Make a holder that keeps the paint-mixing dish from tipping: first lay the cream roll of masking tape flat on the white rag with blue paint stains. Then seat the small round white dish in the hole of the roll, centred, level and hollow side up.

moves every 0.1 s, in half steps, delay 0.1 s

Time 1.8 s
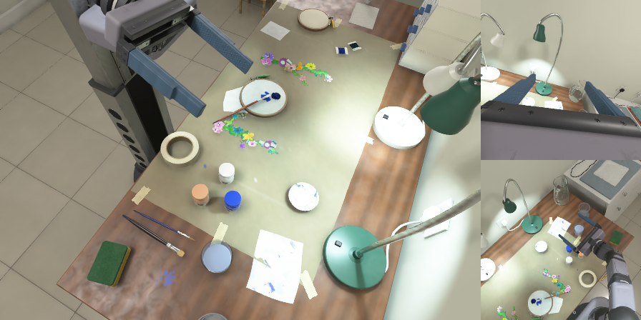C562 R497585329578531445450478416128e437518430

hold
R492514501503498503500
R478538505505494507500
R464562507507490513500
R455580508509486518500
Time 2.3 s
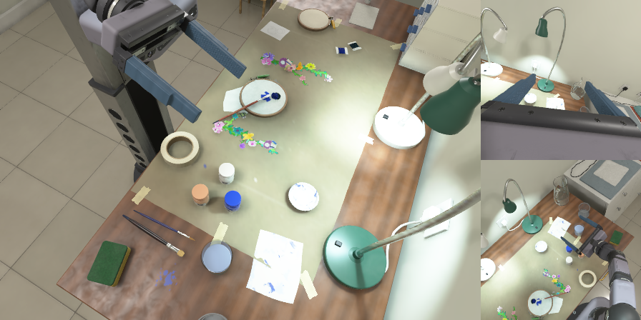C562 R493593330578537450455478414128e437518425

R452590512512484520500
R449594516515484523500
R449594518516482525500
R451594522516480525500
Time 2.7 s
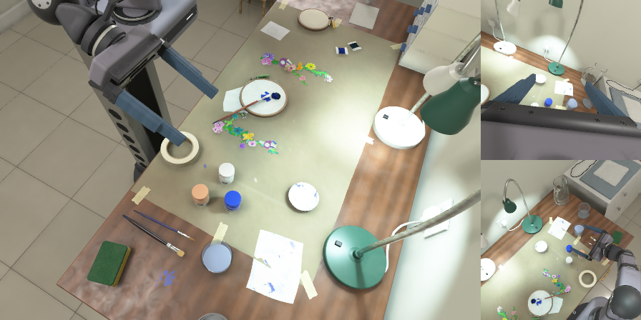C562 R482613334576554465470482406128e435519412

R453592526516482525500
R455592528514482527500
R458592533514482527500
R459592539516482525500
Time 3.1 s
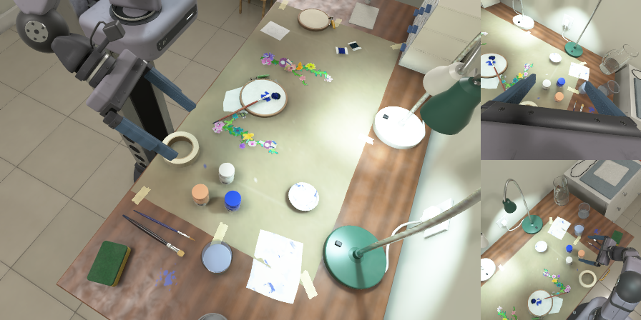C562 R471635342567572485489490401128e432523400

R461592543516482525500
R462592547514484524500
R467590548512486520500
R467588548509490515500
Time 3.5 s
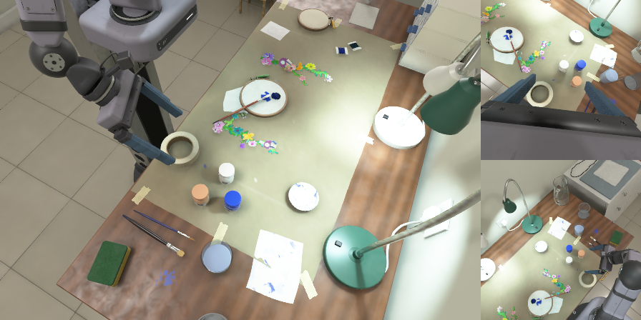C562 R463655352557582500502499400128e430528389

R466582545504496508500
R467574538502498504500
R471562530
R474548523
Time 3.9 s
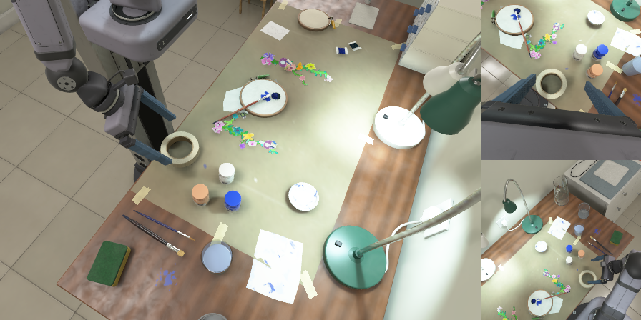C562 R457670360555583502504500400128e424536378

R482528513
R492512504
hold
hold
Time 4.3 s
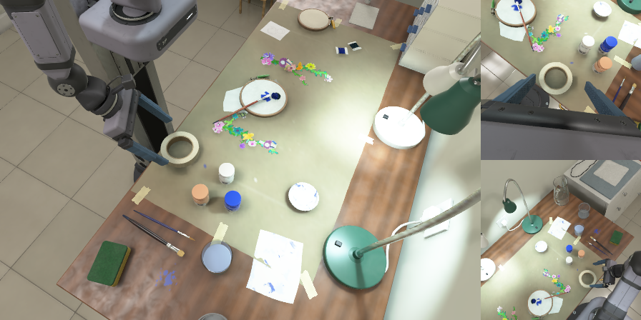C562 R455673361555584502504500400128e422539376

hold
R503502503
R517512508
R529524515
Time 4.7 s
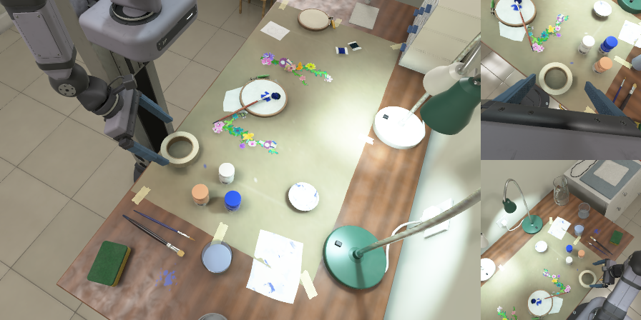C562 R456674362555584502504500400128e422540375

R530534517
R529540515
R520542511
R511540506
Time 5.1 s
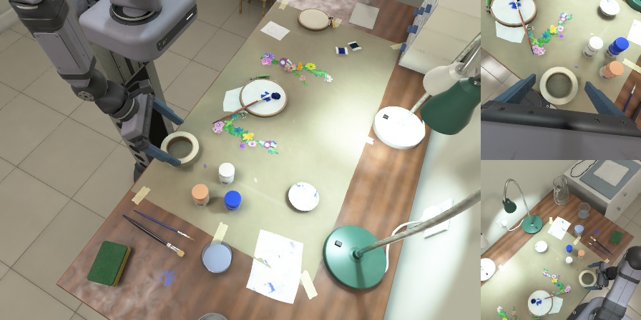C562 R462682365555584502504500400128e425546368

R506534502
R504530501
R503524500
R500518500
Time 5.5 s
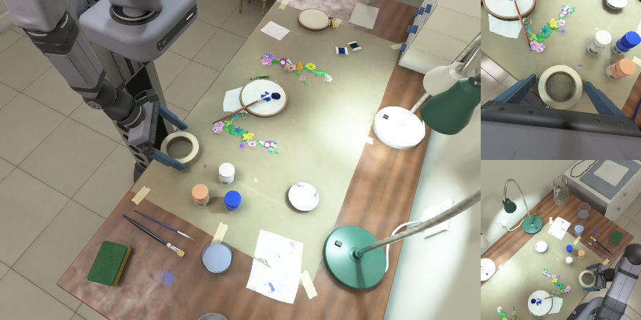C562 R464689365555584502504500400128e425553363

R500510500
hold
hold
R500500500500500500460
R500500500500500500460
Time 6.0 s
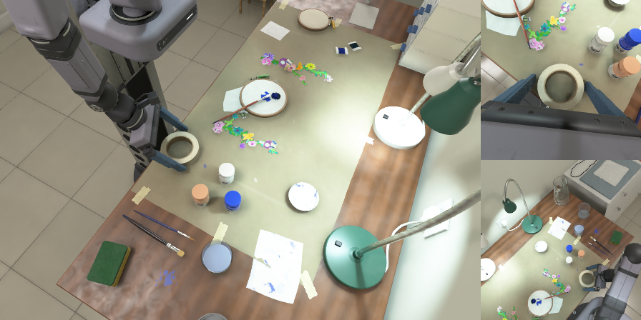C562 R464690365555584502504500400128e425554363

R498500499500500500460
R498500499500500500490
R501496498500500500490
R507474495500500500490
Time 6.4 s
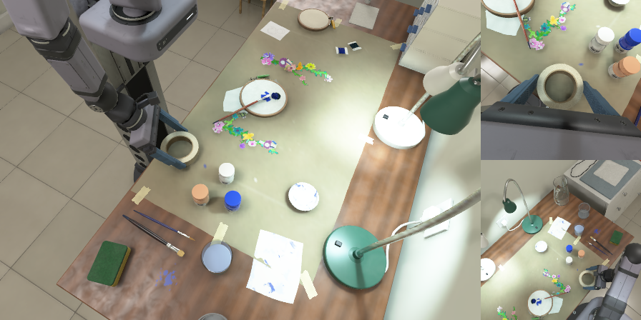C562 R463690365555584502504500400111e425554363

R512448489500502500500
R522426479500506500500
R535418466500510500500
R551430449501516498500
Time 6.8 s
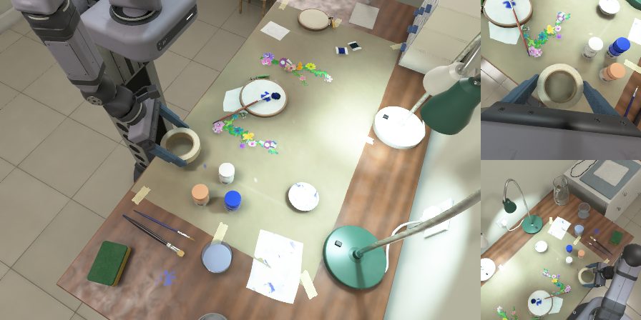C562 R468676360554584500499500400111e431540373

R564450433500522497500
R571470424500526497500
R575484419500528497500
R576492418498530499500
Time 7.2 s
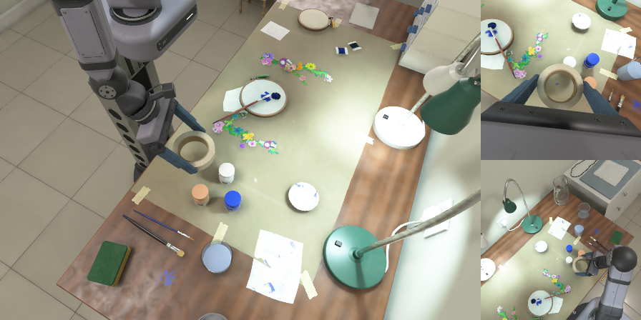C562 R483668344553584490481501402111e443537376

R574494418498532499500
R575494419498532499500
R574496418498530499500
R574496418500530500500
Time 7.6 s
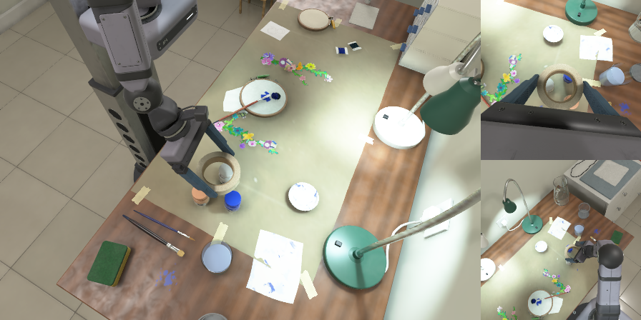C562 R497668328550584479461500408111e454540375

R572496420500528500500
R570496423498526499500
R565496429498524499500
R554496439498518499500
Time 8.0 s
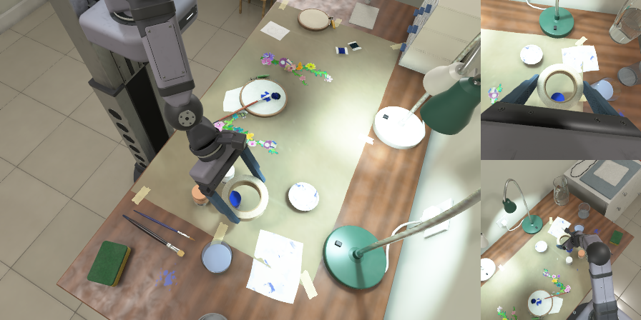C562 R514667310544584469442500419111e463546373

R539496452498512499500
R521496471
hold
R498500499500502500500
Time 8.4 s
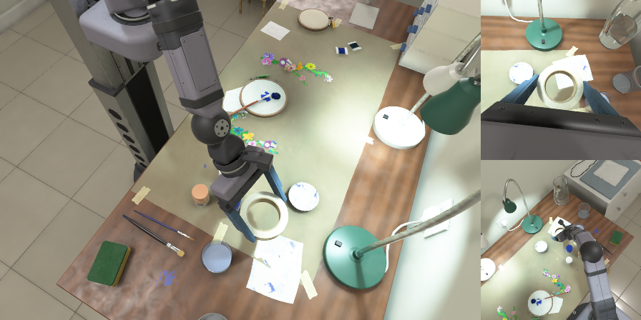C562 R520667303543584466437500422111e466550372

hold
hold
R510502478
R520506452
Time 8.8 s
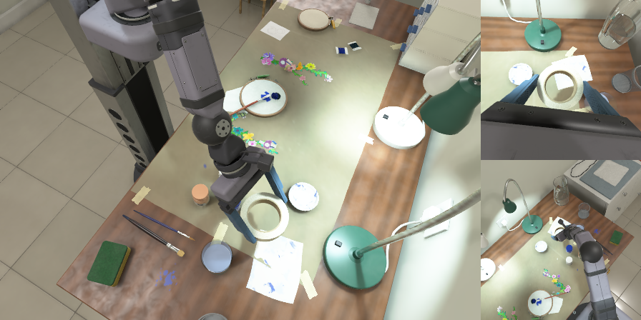C562 R521667301542584466437500423111e467551371

R529508436
R532510428
R530520431498500499500
R526534442
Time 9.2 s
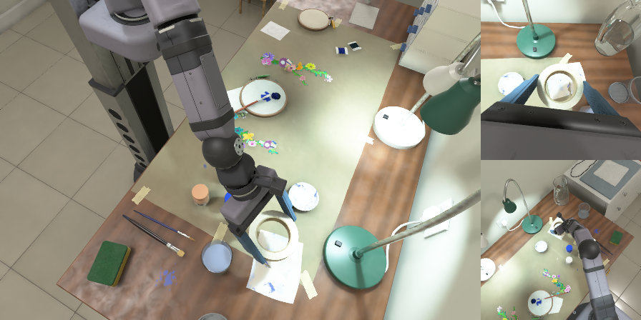C562 R526669288542584466437500422111e469564364

R519546461
R509554479
R505554491
R503548497
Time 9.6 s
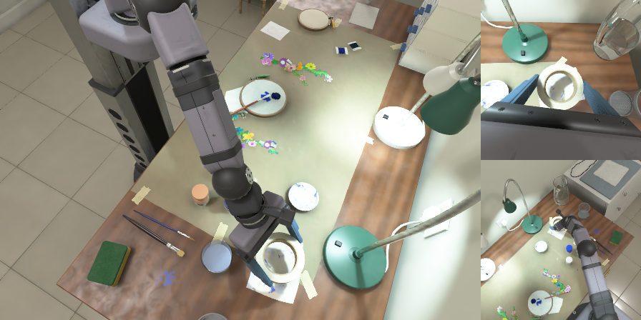C562 R529680281542584466437500422111e471578361

R502540501
R500532500
R500524500
R499520502
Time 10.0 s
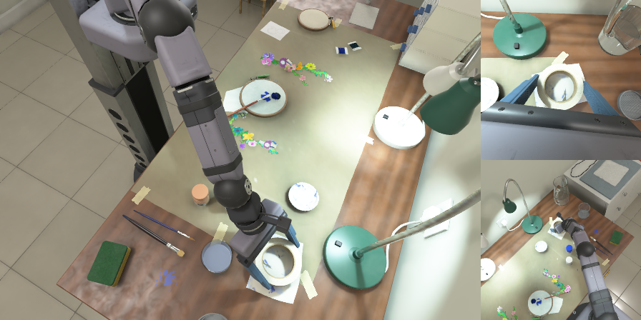C562 R529689281542584466437500422111e471584360

hold
R500502500
hold
hold
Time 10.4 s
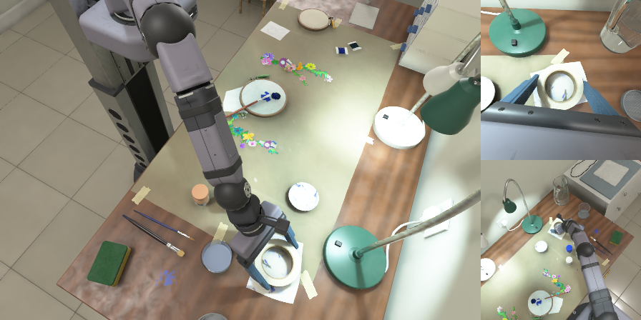C562 R529690281543584466437500422111e472585360

R500502500
R500504500
hold
R500500500
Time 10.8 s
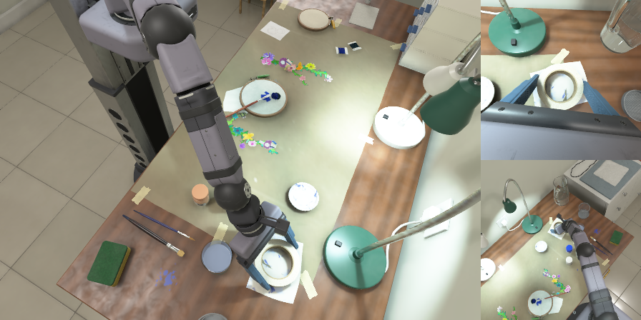C562 R529691281542584466437500422111e472585359

hold
hold
R500502500
R500504500
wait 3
R500504500500500500517
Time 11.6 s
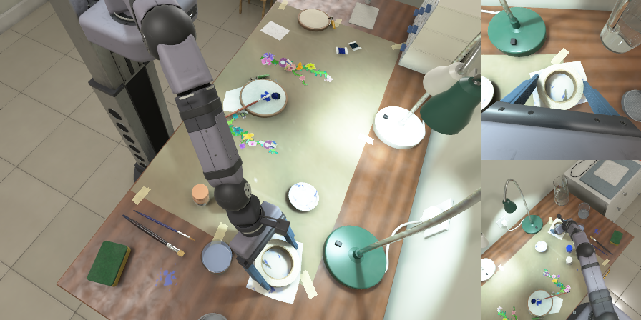C562 R529691281542584465437500422111e472586359

hold
hold
hold
R499486502
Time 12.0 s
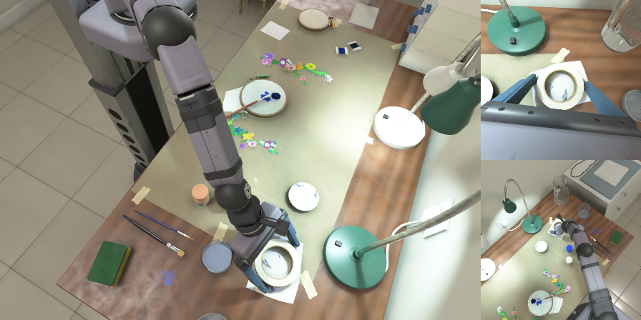C562 R529692281542584465437500422128e472586359

R497462503
R497436510501498498500
R500422523500494497500
R506426543498490496500
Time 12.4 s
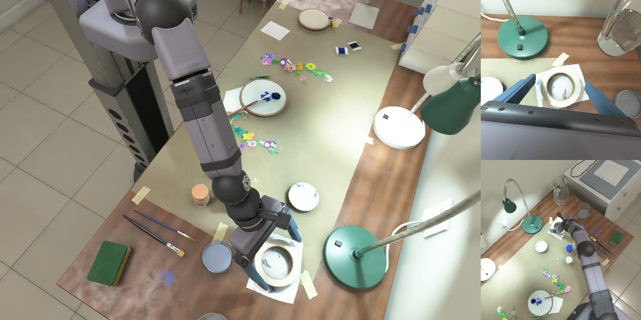C562 R529679283544583466438500421128e470573361

R517446568498488496500
R525466584497486495500
R529482592497484495500
R529490595497482495500
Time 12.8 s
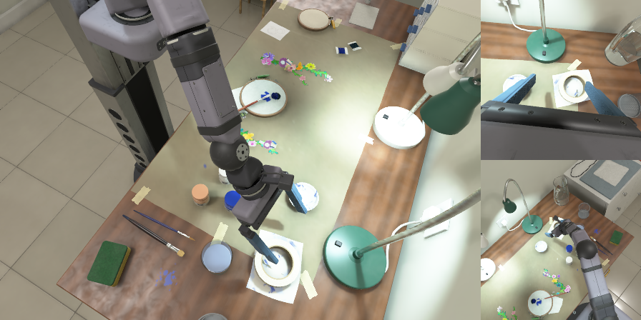C562 R534671300551580469447500415128e471558368

R530494593497484495500
R528498589497486495500
R526504585498486496500
R519508572498490496500
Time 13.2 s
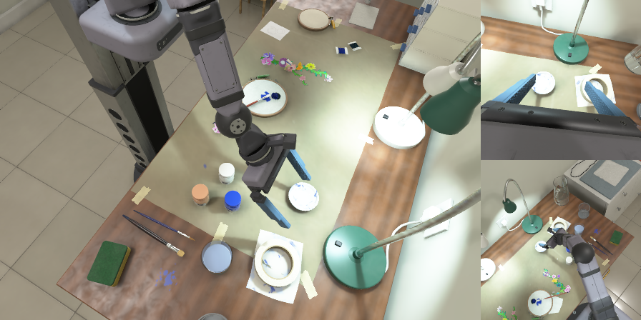C562 R541670322557577473457500410128e474552375

R513510554500494497500
R508510535
R506506515
hold
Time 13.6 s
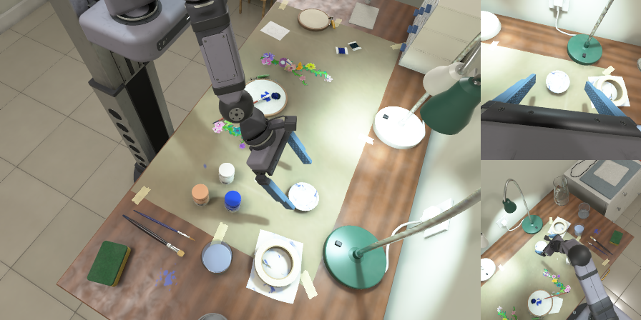C562 R542672328558577474459500409128e477551377

hold
hold
hold
R510516498500500500478
R522534495
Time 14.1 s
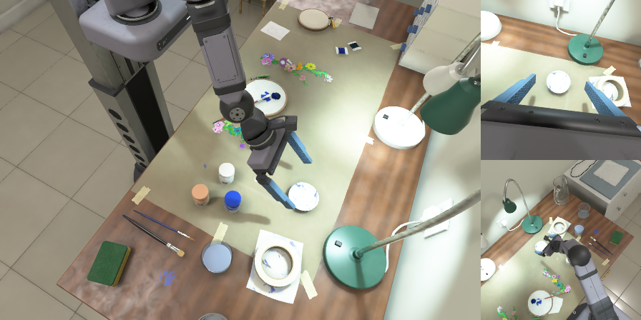C562 R543672328559577474459500409127e477553377

R531544494
R529548493
R522544495
R515538494
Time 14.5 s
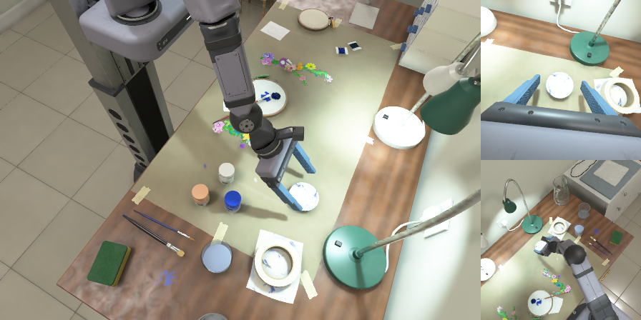C562 R549682326558577474459500409106e482562374

R509530495
R504524498
R503512500
hold
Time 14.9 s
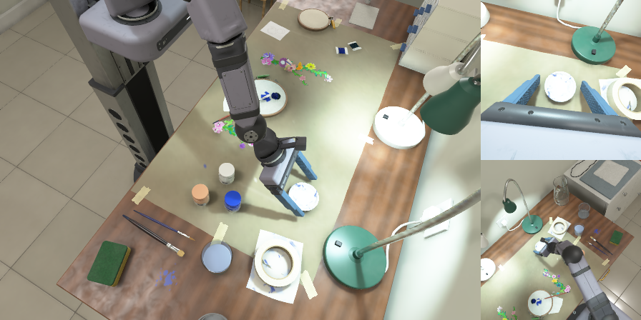C562 R550688326558577474459500409106e484567373

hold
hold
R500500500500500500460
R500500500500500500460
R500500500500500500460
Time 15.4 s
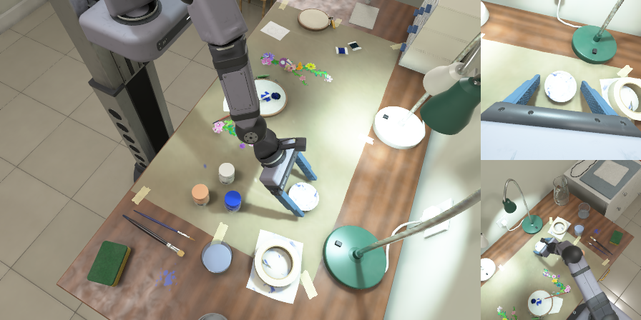C562 R551688326559577474459500409082e484567373

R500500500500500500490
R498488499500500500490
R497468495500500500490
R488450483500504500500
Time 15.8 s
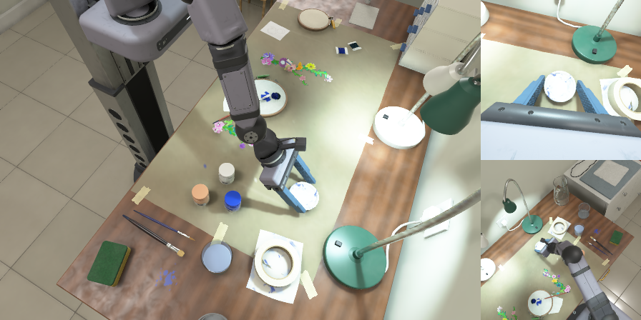C562 R550685325559577474459500409082e483565374

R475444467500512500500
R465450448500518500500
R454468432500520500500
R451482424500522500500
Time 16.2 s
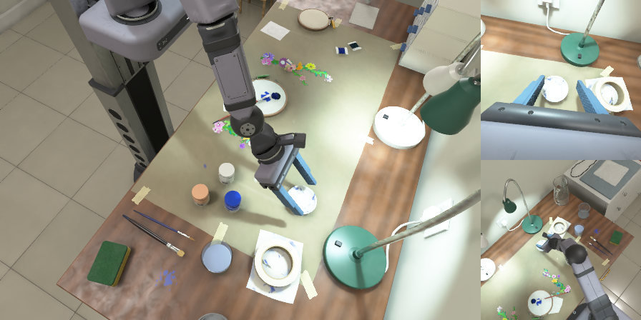C562 R544675317556577468450500413076e477558373

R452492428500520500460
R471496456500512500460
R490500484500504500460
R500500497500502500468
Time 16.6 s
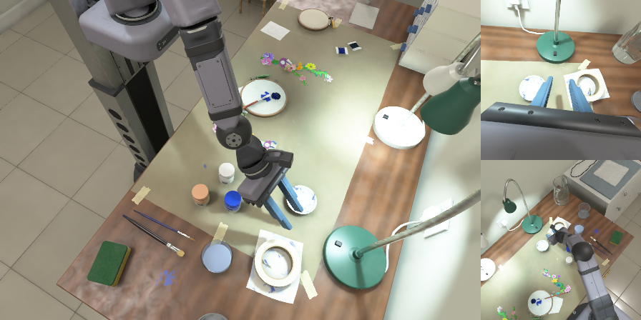C562 R536674305552577462441501420032e474558370

hold
R500500500500500500540
R503500515500498500540
R510498542500494500540
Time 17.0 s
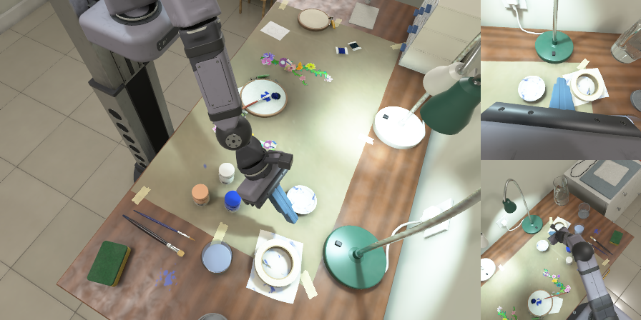C562 R536674305552577462440501420024e474558371

R519496566500492500540
R520498580499490502540
R520498575499488502540
R515498561500490500539
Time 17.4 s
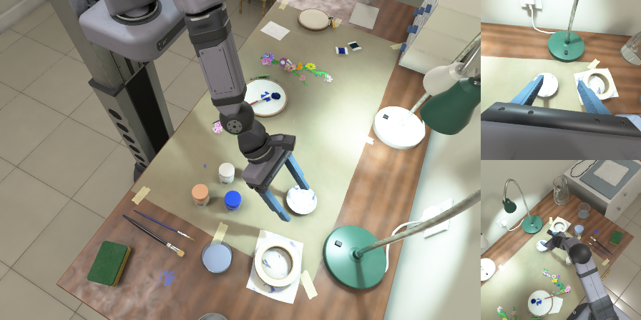C562 R541673321554577466447500415117e477553377

R510500539
R503500518
hold
hold
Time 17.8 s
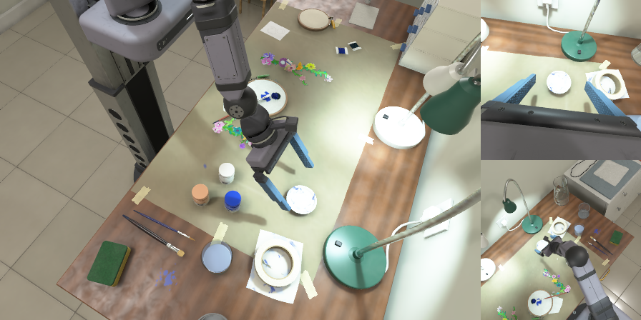C562 R542673327555577467448500414128e478551379

hold
R512516494500500500478
R522532489
R524542489
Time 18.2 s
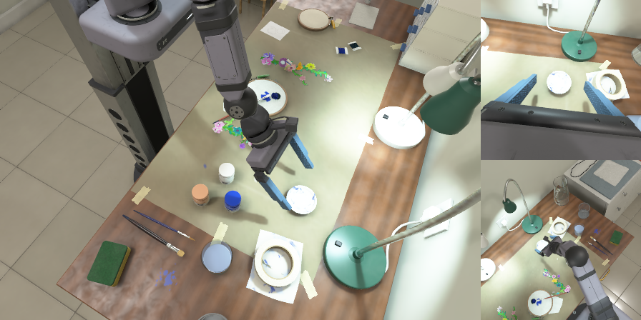C562 R543675326555577467448500414106e480555377

R524544489
R518542491
R512538494
R507528495
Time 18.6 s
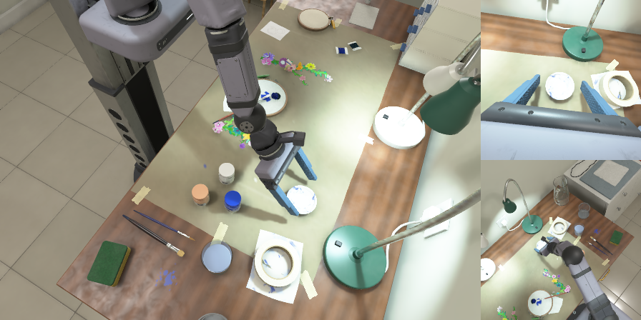C562 R548685324555577467448500414106e484564375

R505520497
R501510498
hold
hold
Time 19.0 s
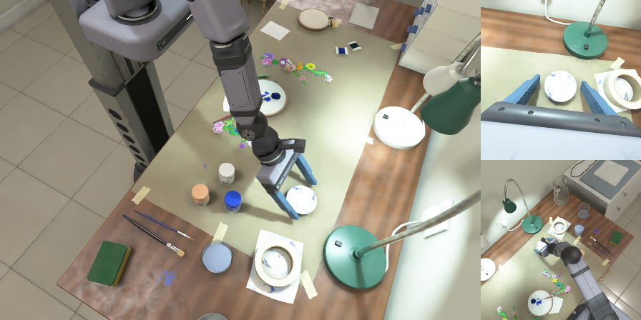C562 R549688323555577467448500414106e485567374

R500498500500500500460
R501500498500500500460
R500500500500500500460
R500500500500500500490
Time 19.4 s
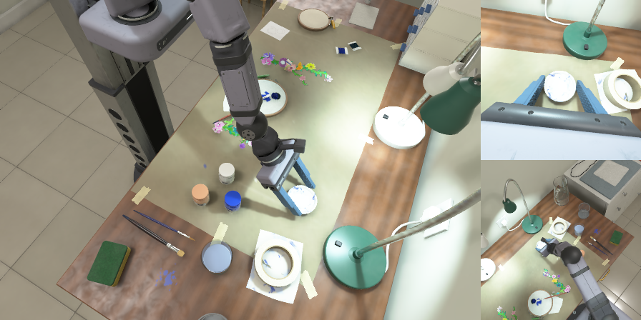C562 R549688323555577467448500414081e485567374

R497486497500500500490
R495460493500502500490
R483442476500504500500
R465440451500510500500
